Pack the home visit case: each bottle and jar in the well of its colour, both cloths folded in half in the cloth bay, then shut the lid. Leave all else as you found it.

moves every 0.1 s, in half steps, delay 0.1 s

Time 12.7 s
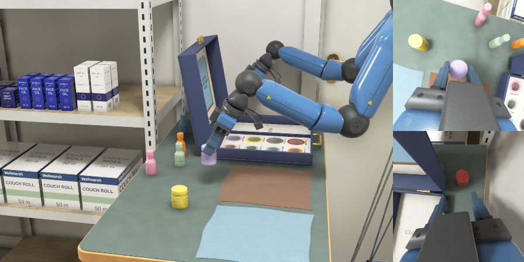C519 R544638751438579498496500600058e648605713 L509635595451587509518500598043e612614591

L529500578502510500500
L529500578500512500500
L527500578500512500500
L527500580500510500500
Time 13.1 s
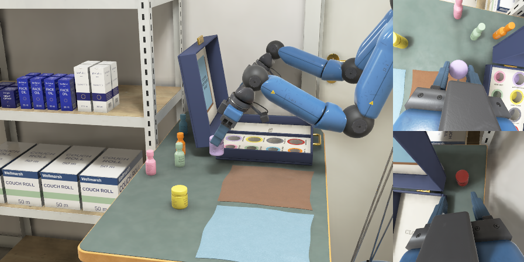C519 R544638751438579498496500600058e648605713 L515635613451586513526500597043e617616595

L527498580500510500500
L527498578500512500500
L529498578502512500500
L529500578502510500500
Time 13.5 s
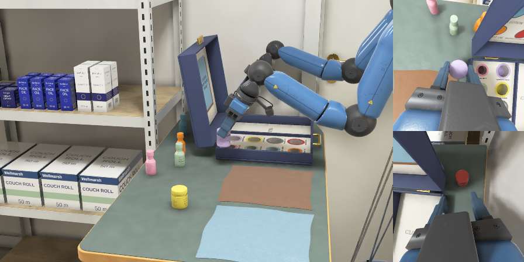C519 R544638751438579498496500600058e648605713 L522635630453586517534500594043e619616599

L529500578500510500500
L527500578500510500500
L527498578500512500500
L525498578502510500500
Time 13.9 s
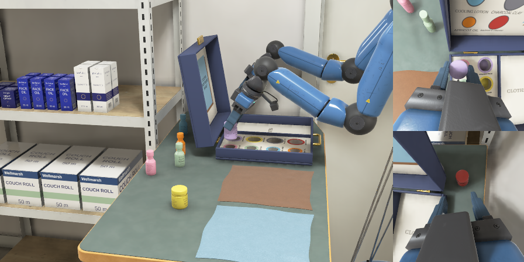C519 R544638751438579498496500600058e648605713 L528635648454586520541500591043e621616603

L518502576502508500500
L511506571
L506508564500502500500
L502510555
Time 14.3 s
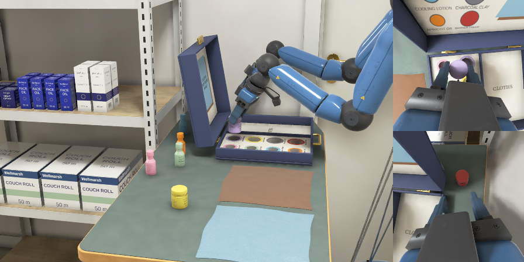C519 R544638751438579498496500600058e648605713 L533636665456586523546500589043e620615609

L499518535
L499522516
L501520504
L502514500
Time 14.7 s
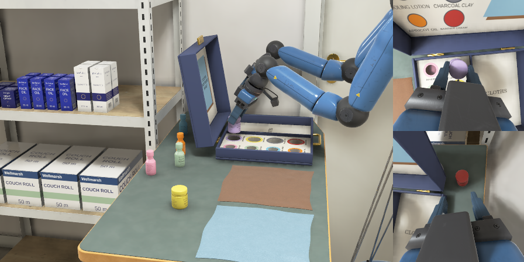C519 R544638751438579498496500600058e648605713 L533640674456586523547500588043e618614612

hold
L500500500
hold
hold
L500502498
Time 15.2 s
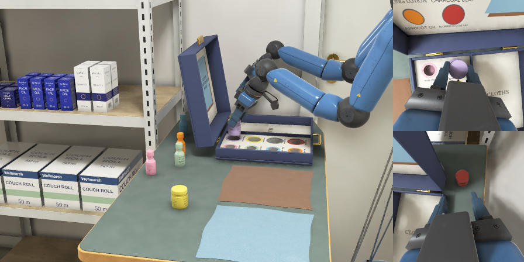C519 R544638751438579498496500600058e648605713 L533642674456586524547500588043e619614612

L500506498
L500510498
L500512498
L500516500
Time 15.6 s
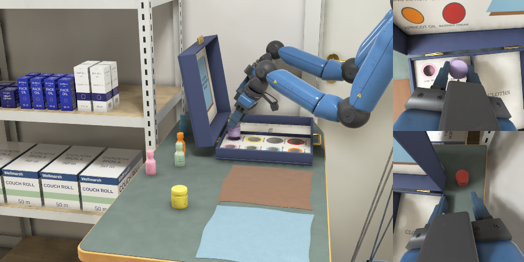C519 R544638751438579498496500600058e648605713 L533643673456586524547500588043e619614612

L500518500
L500516500
L502516500
L502516500
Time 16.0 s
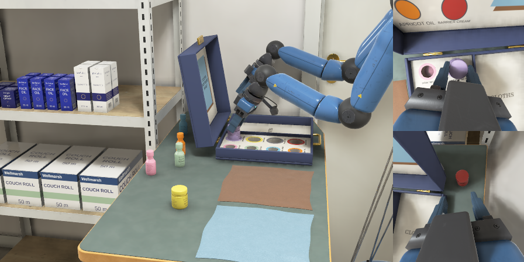C519 R544638751438579498496500600058e648605713 L532647673456586524547500588043e620614611

L500514500
L500510500
L502508500
hold
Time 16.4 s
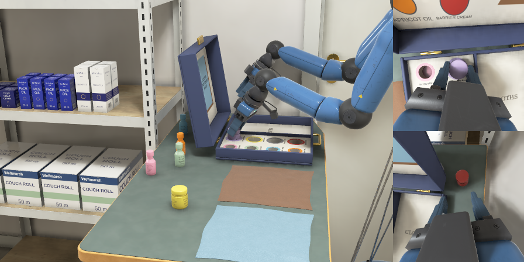C519 R544638751438579498496500600058e648605713 L532651673456586524547500588043e620615611

hold
hold
L500502500500500500514
hold
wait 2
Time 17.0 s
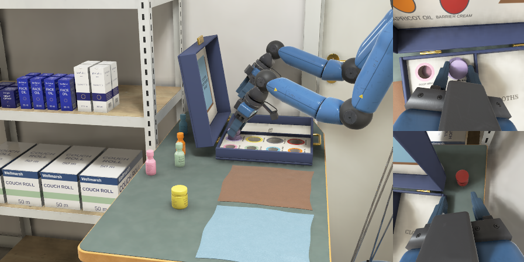C519 R544638751438579498496500600058e648605713 L532651673455586524547500588043e620615611

hold
R500500500
hold
hold
L502492498
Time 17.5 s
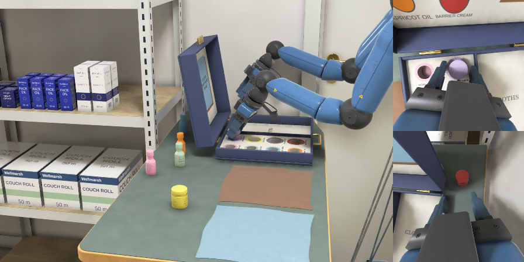C519 R544638751438579498496500600058e648605713 L532651673456586524547500588057e620615611

L502484498
L503472497
L507460496
L509450494
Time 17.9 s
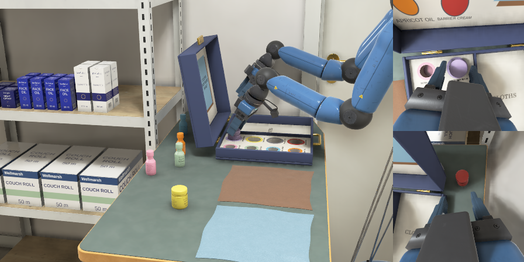C519 R544638751438579498496500600058e648605713 L533648673456586524547500588057e620615611

L508446490
L503450475500498500500
L499458457500496500500
L493474438500494500500
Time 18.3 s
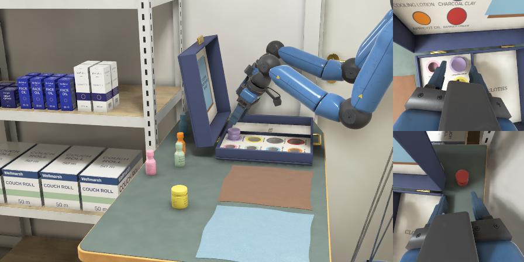C519 R544638751438579498496500600058e648605713 L534637670455586524546500589057e620615611

L485488419500492500500
L481494410500490500500
L482496408500490500500
L480498408498490500500
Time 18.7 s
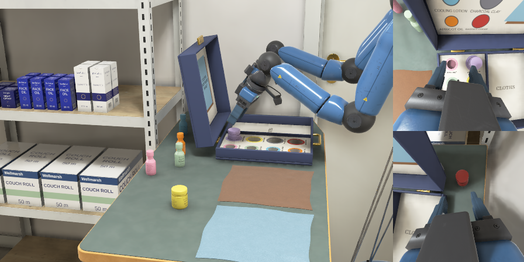C519 R544638751438579498496500600058e648605713 L531633653454586521541499591057e621616605

L480498408498492500500
L480498408500492500500
L480498408500490500500
L480498408498490500500
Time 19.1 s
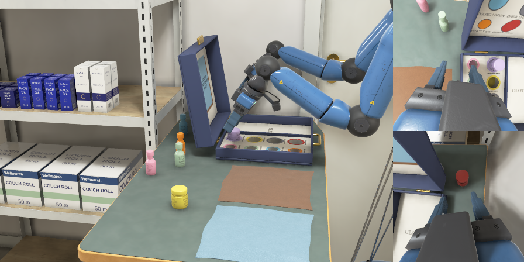C519 R544638751438579498496500600058e648605713 L526632633453586518535499594057e622617599

L478500409498490498500
L474502409500490498500
L469502411500490500500
L467504413498488500500
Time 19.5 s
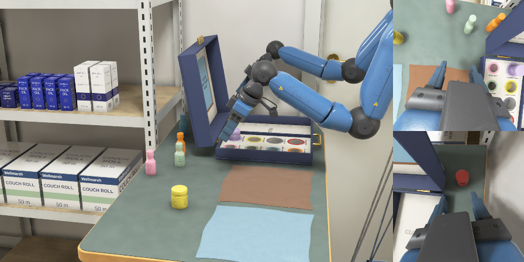C519 R544638751438579498496500600058e648605713 L521632612452587514528499596057e620617594

L465504413498488500500
L461506414500488500500
L460506417500488502500
L458508417500488502500
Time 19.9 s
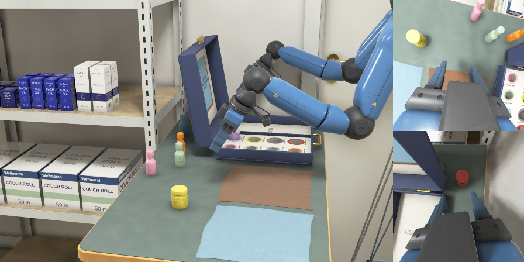C519 R544638751438579498496500600058e648605713 L513634593451587510520500598057e614615590

L458510419500488500500
L459508423498488500500
L460508429498488500500
L464512438500490500500
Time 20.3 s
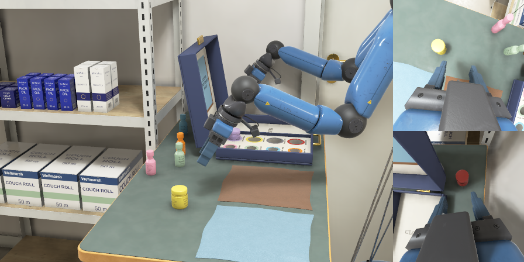C519 R544638751438579498496500600058e648605713 L503636575450586506511500599057e606611585

L468516447500494500500
L473520461
L480522474
L486516485
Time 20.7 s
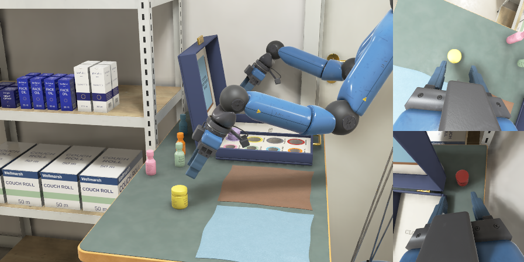C519 R544638751438579498496500600058e648605713 L495640563450587503506499600057e600607580

L492510493
L497504497
hold
hold
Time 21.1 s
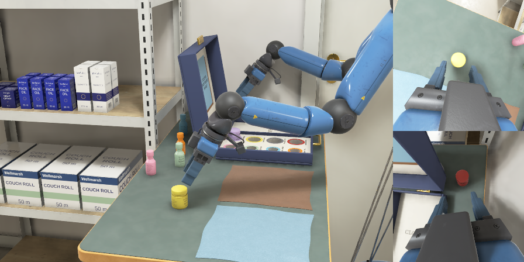C519 R544638751438579498496500600058e648605713 L493642561450587503506500600057e598606579

hold
L498504500
L494510501
L490518502500498500500
L486522501
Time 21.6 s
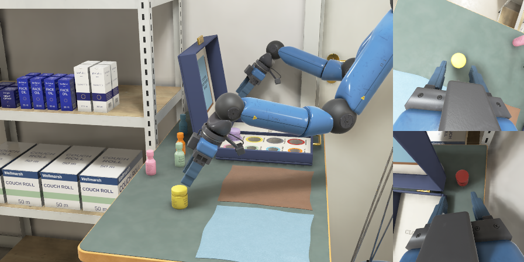C519 R544638751438579498496500600058e648605713 L492644561450587503506500600057e598606579

L486524501
L486524501
L486524501
L488522501498500500500
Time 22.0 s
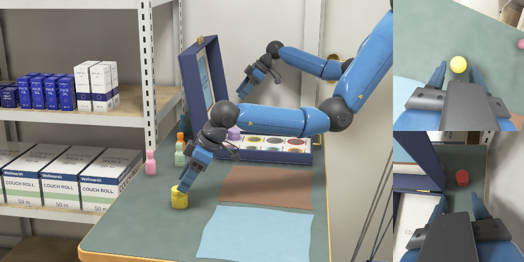C519 R544638751438579498496500600058e648605713 L490648561450587503505500600057e596605579

L490518500
L494512499
L498506498
hold
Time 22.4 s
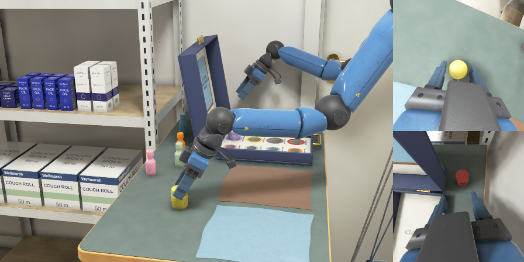C519 R544638751438579498496500600058e648605713 L487653561450587502505500600057e594603579

hold
hold
L500500500500500500497
hold
L500498500
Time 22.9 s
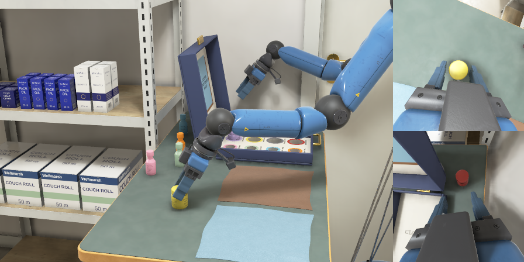C519 R544638751438579498496500600058e648605713 L487654561450587502505500600055e594603579

L500498500500500500497
hold
L500498500500500500497
hold
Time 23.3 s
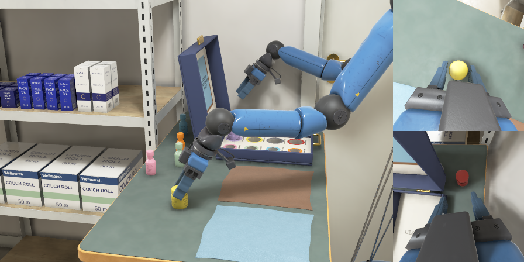C519 R544638751438579498496500600058e648605713 L486654561450587502505500600048e594603579

L502500500500500500497
L502500500
L500500500500500500497
hold
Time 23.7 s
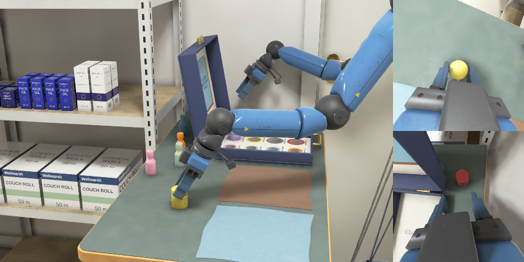C519 R544638751438579498496500600058e648605713 L487654561450587502505500600043e594603579

L500500500500500500497
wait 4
L500494500
L500486500
L500474500
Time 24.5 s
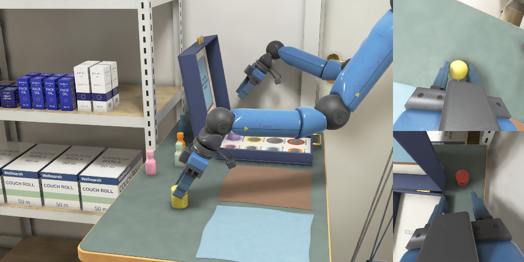C519 R544638751438579498496500600058e648605713 L487653561450587502505500600042e594603579

L502464500
L502454500
L502448502
L506446511
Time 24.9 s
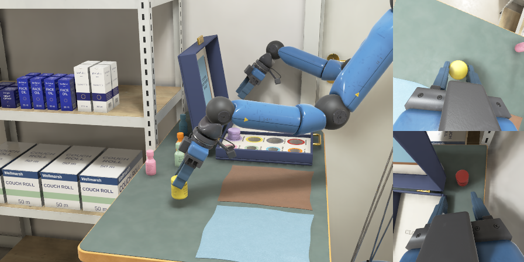C519 R544638751438579498496500600058e648605713 L487644561450587502505500600042e593603579

L513452522500502500500
L524466538500506500500
L536480554500508500500
L545492566500510500500
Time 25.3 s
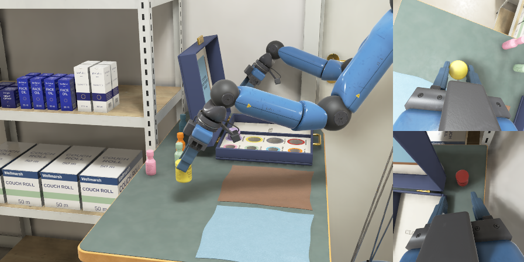C519 R544638751438579498496500600058e648605713 L491635567450587503508501600042e595605581

L549496573502512500500
L549498577502512500500
L549500575500512500500
L551500575500512500500
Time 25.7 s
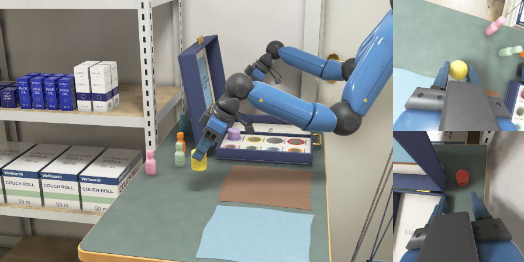C519 R544638751438579498496500600058e648605713 L502635584451587508516500599042e604610586

L551500575500512500500
L551500575502512500500
L551500575502510500500
L549500575500510500500
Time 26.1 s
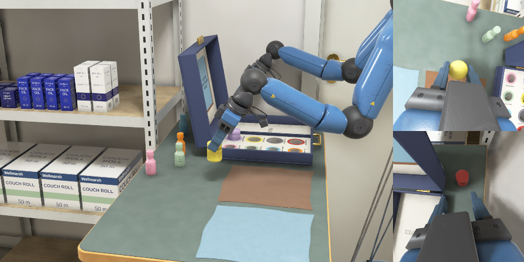C519 R544638751438579498496500600058e648605713 L514635600451586512525500597042e614615591

L549500575500512500500
L551500575502512500500
L551498575502512500500
L551498575500512500500
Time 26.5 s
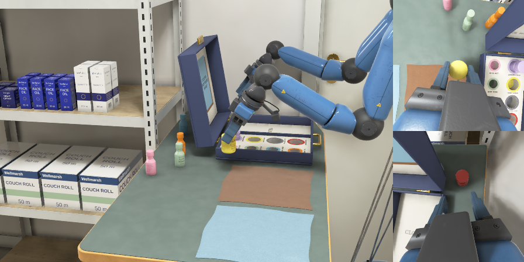C519 R544638751438579498496500600058e648605713 L525635617453586517533500594042e623618595

L551500575500512500500
L549500575500512500500
L549500575500512500500
L545500576502512500500
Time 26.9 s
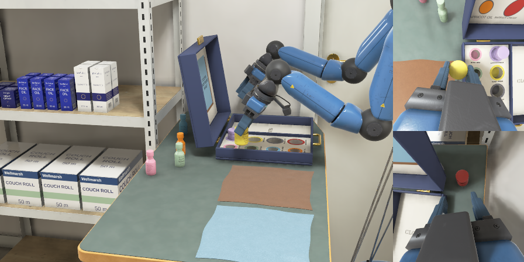C519 R544638751438579498496500600058e648605713 L537635634454586520541501591042e630619596

L541502577502510500500
L535504578
L529506578
L520506575
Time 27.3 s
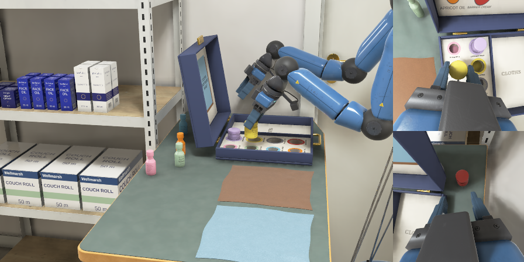C519 R544638751438579498496500600058e648605713 L546636651455586523546500589042e633619599

L515506570
L513506563
L513508552
L509516533
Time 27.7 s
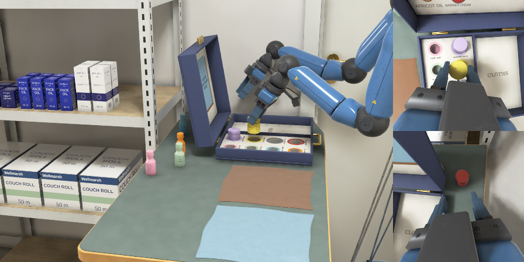C519 R544638751438579498496500600058e648605713 L549637666455586523546500589042e631618603

L503520516500502500500
L501518504
L500514500
hold
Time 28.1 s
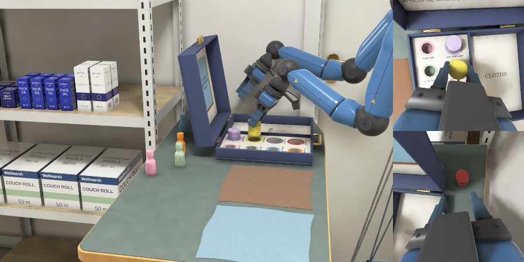C519 R544638751438579498496500600058e648605713 L550642670456586523547500588042e631618605

hold
L502498500
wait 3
L500502498
L500506498
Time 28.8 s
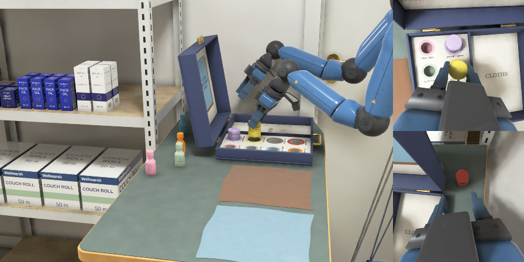C519 R544638751438579498496500600058e648605713 L550642670456586524547500588042e631618604

L502510498
L502512498
L500514500
L500516500
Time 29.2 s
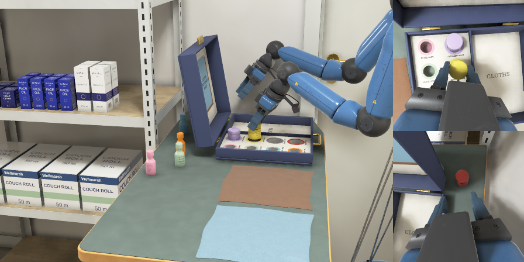C519 R544638751438579498496500600058e648605713 L550644669456586524547500588042e632618604

L502516500
L502514500
L500514500
L500514500
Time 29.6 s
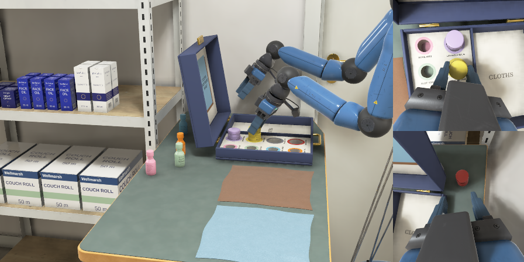C519 R544638751438579498496500600058e648605713 L550648669456586524547500588042e633619603

L500510500
L500506500
hold
hold
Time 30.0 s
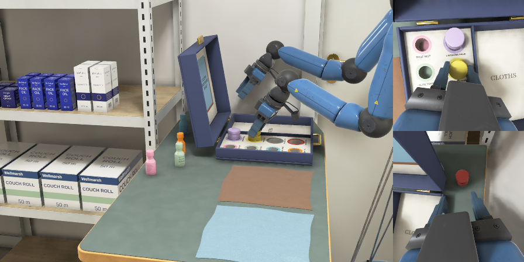C519 R544638751438579498496500600058e648605713 L550651669456586524547500588042e633619603

hold
L502500500500500500514
hold
hold
L500498500
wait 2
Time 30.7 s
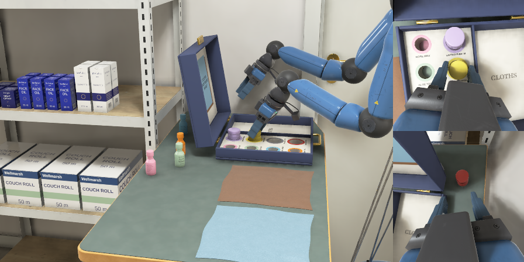C519 R544638751438579498496500600058e648605713 L550651669456586524547500588055e633619602

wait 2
L502494500
L502484498
L503472497
L507460496
